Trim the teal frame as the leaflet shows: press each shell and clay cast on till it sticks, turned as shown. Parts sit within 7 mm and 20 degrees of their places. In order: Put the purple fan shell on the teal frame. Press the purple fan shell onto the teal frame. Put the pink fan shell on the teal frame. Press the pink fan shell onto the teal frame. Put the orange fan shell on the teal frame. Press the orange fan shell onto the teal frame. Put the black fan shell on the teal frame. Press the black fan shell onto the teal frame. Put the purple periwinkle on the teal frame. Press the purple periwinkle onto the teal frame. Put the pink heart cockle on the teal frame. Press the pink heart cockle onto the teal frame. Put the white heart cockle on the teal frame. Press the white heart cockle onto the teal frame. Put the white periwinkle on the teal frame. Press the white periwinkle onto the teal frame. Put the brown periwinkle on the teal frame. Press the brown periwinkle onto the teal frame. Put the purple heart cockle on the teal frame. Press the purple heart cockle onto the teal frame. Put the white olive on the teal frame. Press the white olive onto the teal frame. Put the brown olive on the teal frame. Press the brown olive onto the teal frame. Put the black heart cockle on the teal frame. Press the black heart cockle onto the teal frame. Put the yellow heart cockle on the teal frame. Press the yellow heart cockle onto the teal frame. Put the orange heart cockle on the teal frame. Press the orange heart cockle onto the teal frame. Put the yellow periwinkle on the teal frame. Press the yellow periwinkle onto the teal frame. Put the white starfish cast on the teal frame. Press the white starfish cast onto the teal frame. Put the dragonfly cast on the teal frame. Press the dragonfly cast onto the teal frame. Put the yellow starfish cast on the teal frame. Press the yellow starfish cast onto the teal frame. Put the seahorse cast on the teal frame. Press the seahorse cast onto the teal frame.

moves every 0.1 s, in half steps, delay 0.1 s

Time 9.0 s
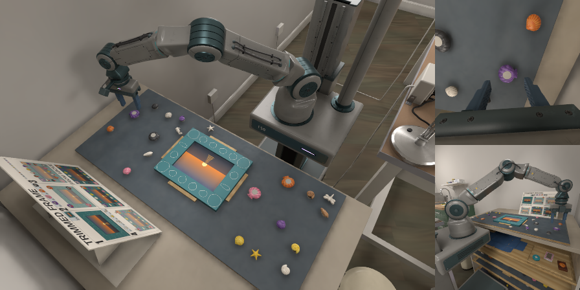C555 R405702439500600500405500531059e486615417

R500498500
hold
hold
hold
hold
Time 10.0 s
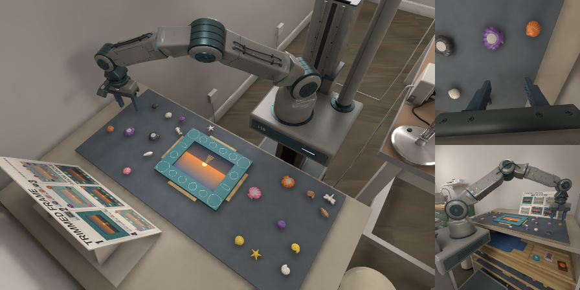C555 R405700435500600500405500531059e487615416

R497510410e506512455
R499524432500498500500e501516466
R499520464e499512482
hold
hold
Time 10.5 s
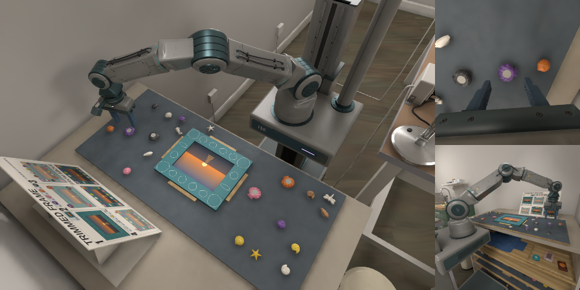C555 R404702417500600500405500530059e488617407

R500500500
hold
R498516499
R498546499500502500500
R498562499
R498552499
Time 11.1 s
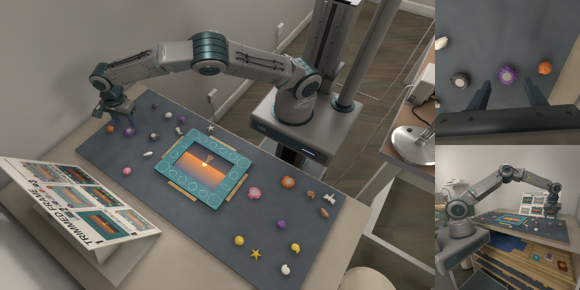C555 R404706417500600500405500531059e487619406

R500530500
R500514500
hold
R500500500
R500500500500500500460
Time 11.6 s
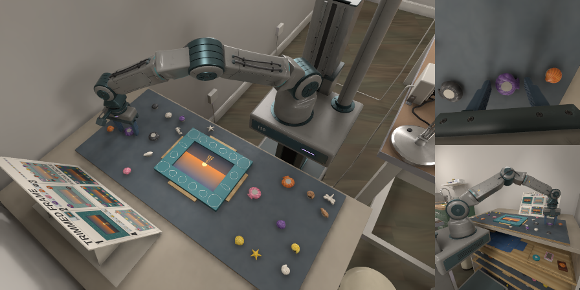C555 R404714417500600500405500531059e485622406

R500500500500500500460
R500500500500500500460
R500500500500500500490
R500500500500500500490
R500500500500500500490
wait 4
R500480500
R502460497
R513440490498504499500
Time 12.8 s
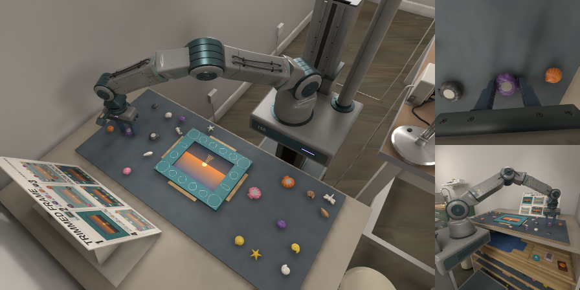C555 R404713417500600500405500531042e486621406

R527438477498510499500
R543446462500516500500e545452469
R559460447500522500500e557450457
R574476430500528500500e566452452
R583488425500532500500e571454451
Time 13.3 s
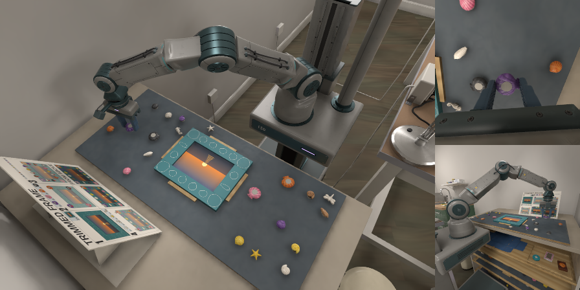C555 R412699410500600500409500541042e495611401

R588494421500532497500e573460452
R590498420500532497500e573464455
R588500421500532497500e573470459
R588500421500532500500
R588500418500532500500
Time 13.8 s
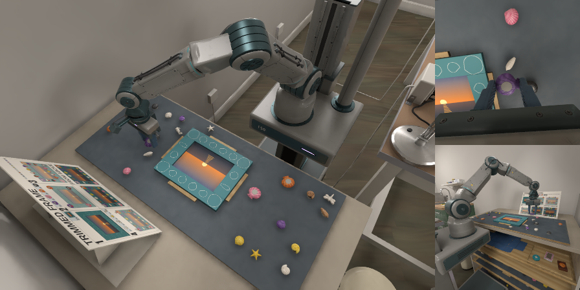C555 R434698390500600500424500565042e514600390

R588500418500534497500
R588500421500534497500
R588500421498532499500e573488469
R590500420500532500500
R588500418501532498500
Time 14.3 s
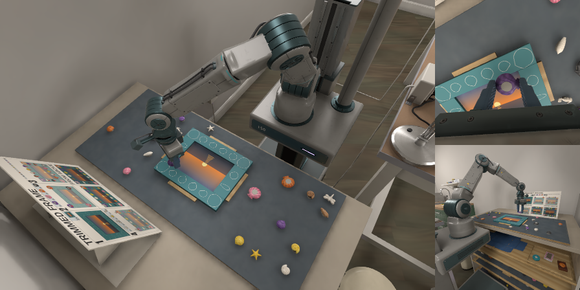C555 R457698370500600499446500584042e533595382

R587500420501534498500
R586500422498534499500
R582498426498530499500
R575500433498526499500e559504481
R558500449501522498500
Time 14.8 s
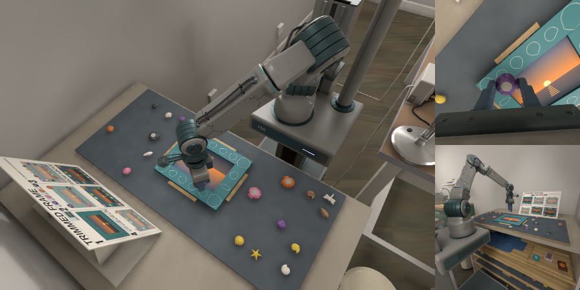C555 R479697350500600500472500596042e550594377

R543500462501516498500
R522498481500508500500
hold
hold
hold
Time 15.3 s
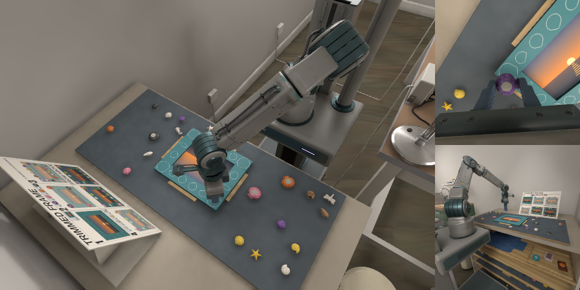C555 R488697342500600500483500599042e558595375

hold
R497526500500500500509
R496550502
R496558502
R499544502
R500532503500500500509
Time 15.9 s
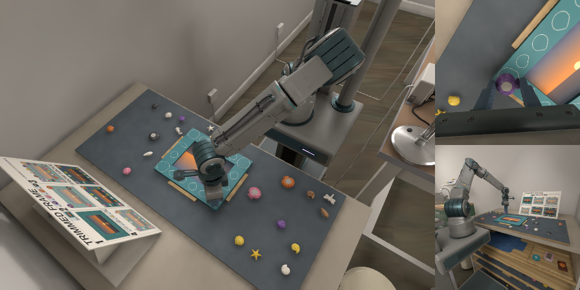C555 R488705342500600500483500599042e555598372

R500522500
hold
R500504500500500500510
R500504500500500500508
hold
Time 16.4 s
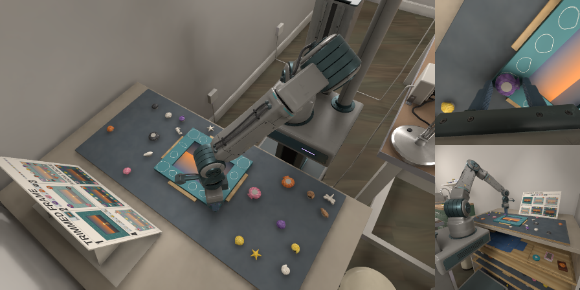C555 R488710343500600500483500599053e554600370

hold
hold
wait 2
R500482500
R500466500
R500468500
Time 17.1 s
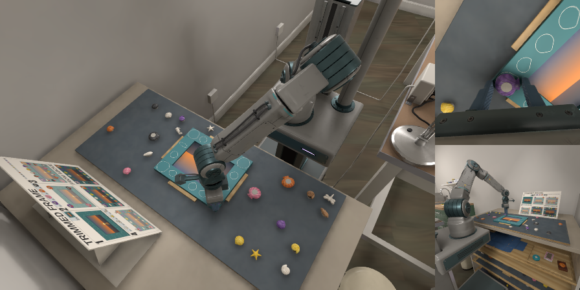C555 R488709343500600500483500599051e554599370

R499486502500500500460
R500500500500500500460
R500504500500500500470
R502508501
R500510500
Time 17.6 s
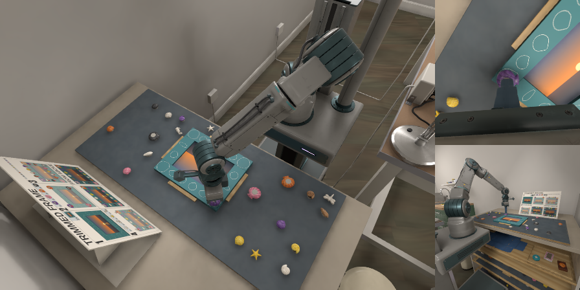C555 R488705342500600500483500599000e555598372

R500512500
R500510500
R499508502
Re502508494
hold
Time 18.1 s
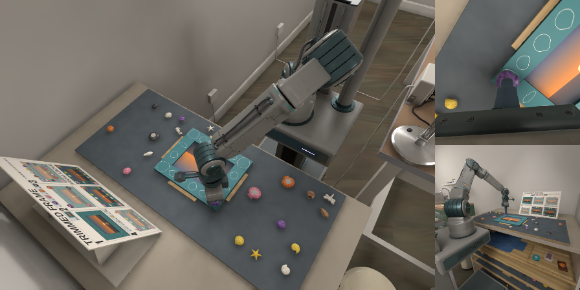C555 R488707342500600500483500599000e555598371

hold
hold
R499488502
R500470503500498500500
R516460505500488500500
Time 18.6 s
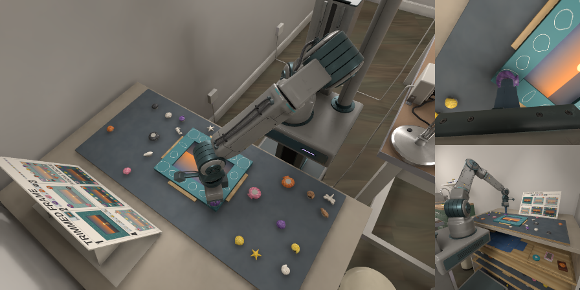C555 R488705343500600500483500599000e555598371

R541464508500474500540
R572474514500456500540
R594482520500440500540
R609492524500430500519
R611504522500428500500e536458569
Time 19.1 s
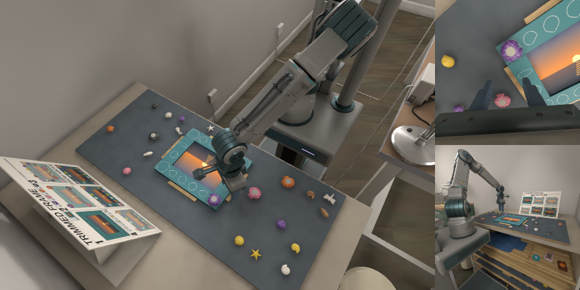C555 R503698346500600499450501587060e562589383

R593518519500440500500
R566526515502456501500
R534520508500476500500
R513508502
hold
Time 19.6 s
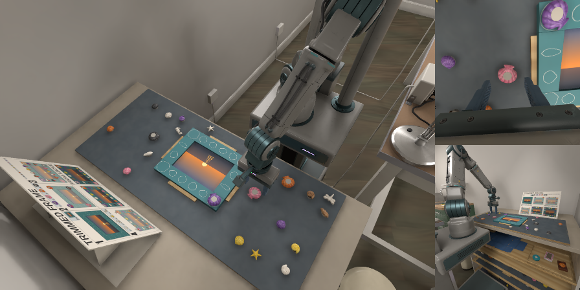C555 R521702350500600499420500560060e567582394

hold
hold
R498528499
R498554499
R498560499503502500500
R498542499
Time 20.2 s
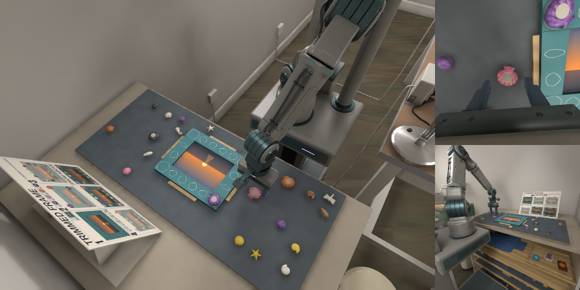C555 R521707350500600499420500561060e566584390

R500520500500500500500
R500508500
hold
hold
R500500500500500500460
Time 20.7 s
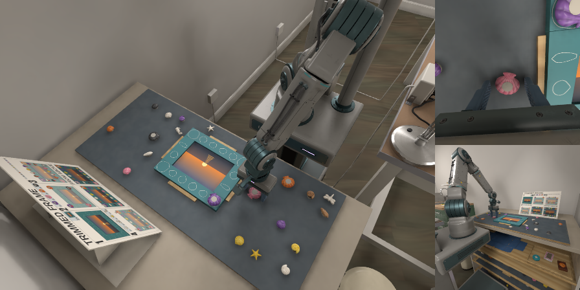C555 R520713350500600500421500561060e565587385

R500500500500500500460
R500500500500500500460
R500500500500500500490
R500500500500500500490
R500500500500500500490
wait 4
R500480500
R500460503
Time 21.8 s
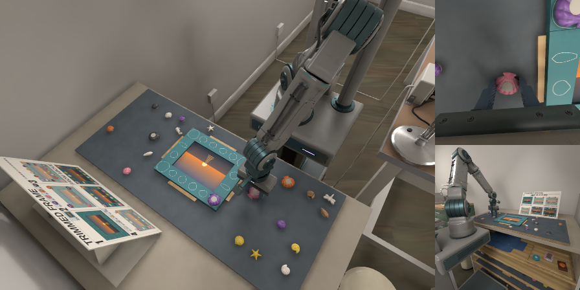C555 R520713350500600500421500561041e565587385

R497442518500508500500
R489440534500518500500e511470558
R484448558500530500500e504470565
R479462579500540500500e497470568
R476478592500546500500
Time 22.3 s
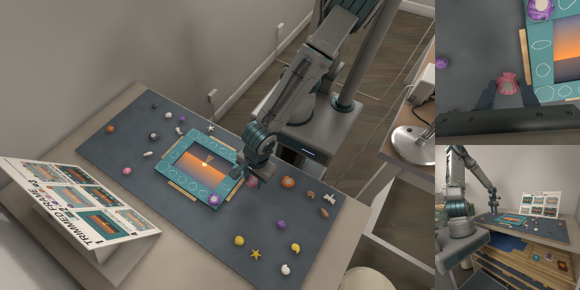C555 R519701356500600500428500570041e567581398

R475488594501546498500
R480496577501540498500
R485498556503530500500
R493500530502516501500
R497500510
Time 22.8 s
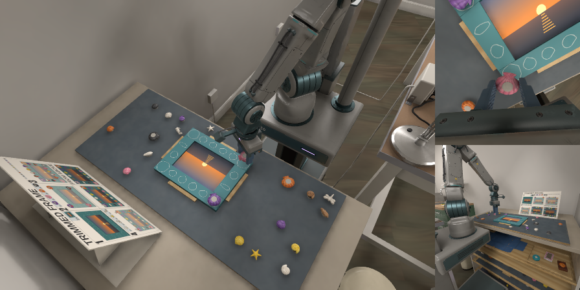C555 R513697376500600500457501590041e563575412

hold
hold
hold
R500522500500500500509
R498546499
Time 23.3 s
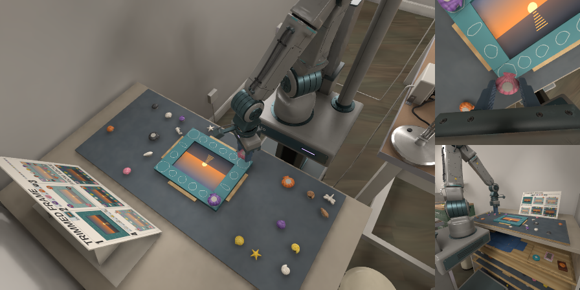C555 R513697377500600500459500591041e563575413

R498554499
R500546500500500500509
R500532503
R500522500
R500510500
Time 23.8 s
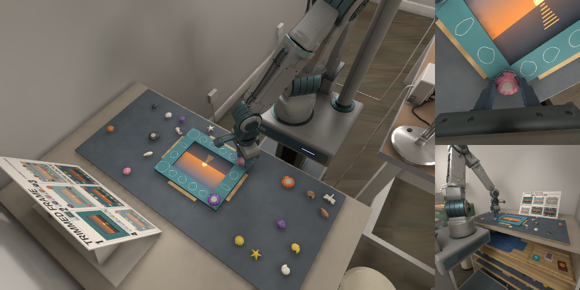C555 R513709378500600500459500591042e561579400

R500504500500500500510
R500502500500500500508
hold
hold
hold
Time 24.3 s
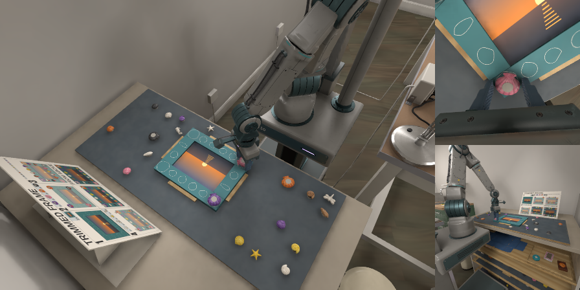C555 R513709378500600500459500591050e561580399

hold
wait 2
R500482500
R500468500
R502470501
R500486500500500500460
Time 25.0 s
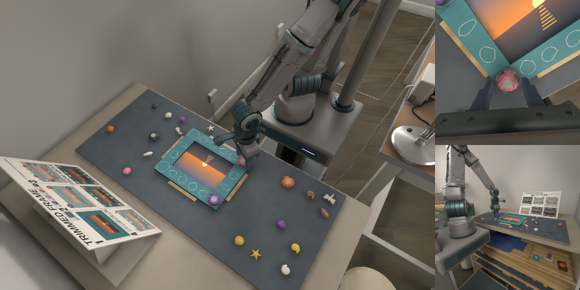C555 R513705378500600500459500591050e562579403

R500498500500500500460
R500504500500500500460
R500508500500500500489
R500510500
R500510500
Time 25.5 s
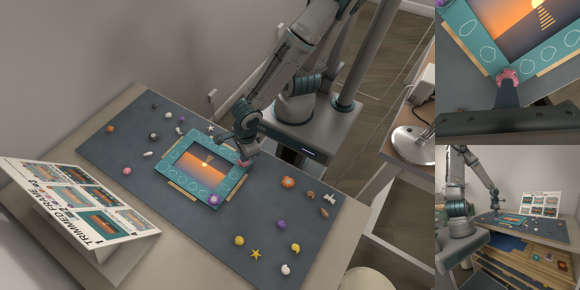C555 R513705377500600500459500591000e562578404

R500510500
R500508500
hold
hold
R500488500
R501468498500498500500e513490532
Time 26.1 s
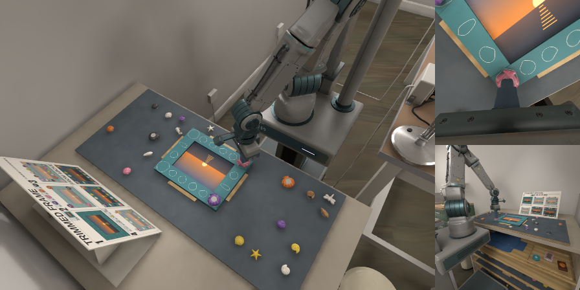C555 R513706378500600500459500591000e562579402

R511460496500494500500
R523466490500486500540
R540476480500474500540
R553482472500464500540
R571488465500456500500
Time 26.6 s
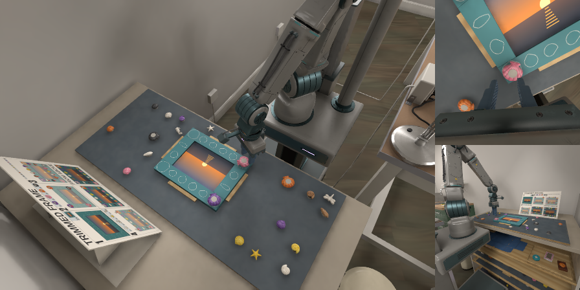C555 R517699375500600500450500587040e564575413

R579492461500452500500
R583496459500448500500
R581500458500448500500
R577504460500452500500
R569508464500458500500
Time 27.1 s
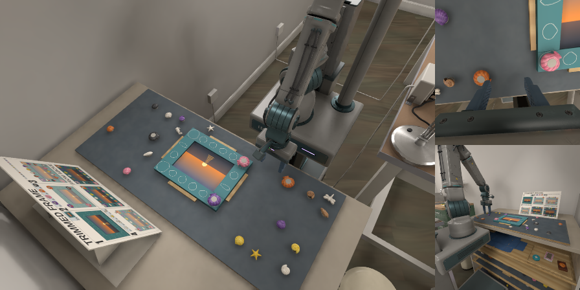C555 R536697366499600500419500558059e565574419

R555518473500466497500
R540526480500474497500
R520520490
R507508498500496500500
hold
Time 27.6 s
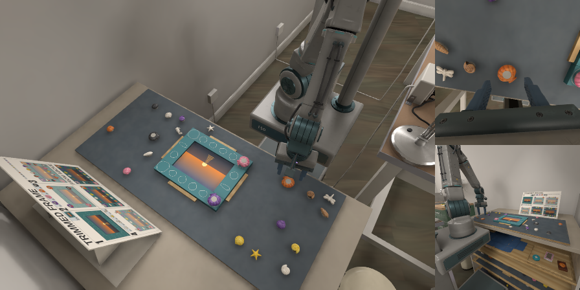C555 R549702359500600500406500535059e571576413

R500500500
hold
R498516499e513506482
R500542497500498500500e524516451
R500558497e522522437
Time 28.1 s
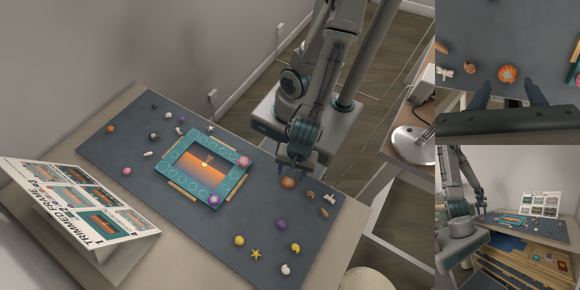C555 R549703360500600500406500535059e572576411

R500550497e512520447
R498530499e504512468
R500514500e501504486
Re501500496
hold
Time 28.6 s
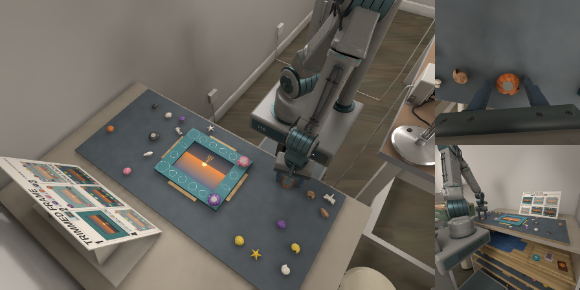C555 R549713359500600500406500534059e575580400

hold
hold
R500500500498500499460
R500500500498500499460
R500500500500500500460
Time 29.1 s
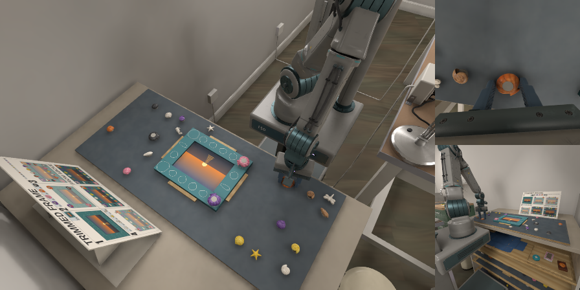C555 R549713359501600500406501534041e575580400

R500500500502498501490
R500500500500498500490
R499500502500500500490
hold
R500500500
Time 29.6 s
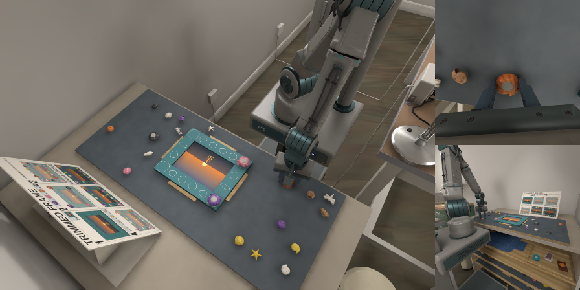C555 R549713359500600500406500533041e575580400

hold
hold
hold
R500480500
R497460500
R485442504500506500500
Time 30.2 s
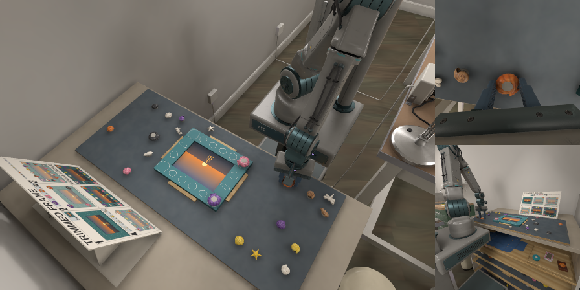C555 R549710359500600500406500533040e575580401

R468440506500514500500
R444448508500526500500
R423462513500534500500
R404476516500542500500
R391486516500546500500e492508467
